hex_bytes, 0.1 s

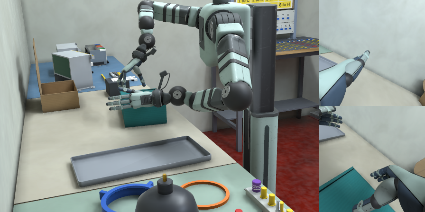R -131 389 1564, 13 96 -23, -95 6 -29, 77, tips 13 -7 104, 17 82 106, 3 85 105, -10 86 102. L -150 380 1363, -73 17 66, 67 8 73, 25, tips 50 -86 63, 22 -120 82, 4 -127 87, -15 -118 86. Base. Camera 537, -2 29 96, 100 5 0

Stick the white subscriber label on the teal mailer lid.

73B7C37D47987EB7F421C80083A8007FE7DC8038007CD8008007D28007FF8277F876A7C58A8B218008008008007F37F6800800800800800800800800800
